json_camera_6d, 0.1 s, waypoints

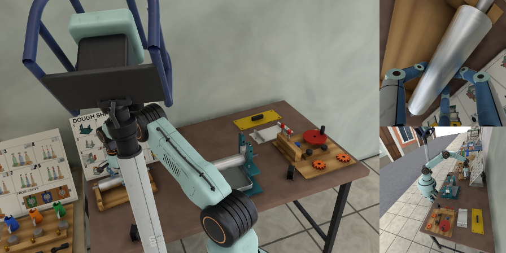R -309 230 1380, 10 82 56, -39 -49 78, 44, tips 0 -40 147, 17 18 143, -18 18 143. Base. Camera 978, -10 -82 -57
{"arm": {"position": [-0.309, 0.230, 1.380], "rotation": [-0.916, 0.294, -0.274, -0.390, -0.490, 0.779], "gripper": 0.044, "thumb": [0.000, -0.040, 0.147], "index": [0.017, 0.018, 0.143], "middle": [-0.018, 0.018, 0.143]}, "base": [0.000, 0.000, 0.000]}

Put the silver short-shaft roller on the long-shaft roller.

{"arm": {"position": [-0.310, 0.222, 1.375], "rotation": [-0.916, 0.294, -0.274, -0.390, -0.489, 0.780], "gripper": 0.029, "thumb": [0.000, -0.015, 0.139], "index": [0.008, 0.004, 0.137], "middle": [-0.007, 0.004, 0.136]}, "base": [0.000, 0.000, 0.000]}
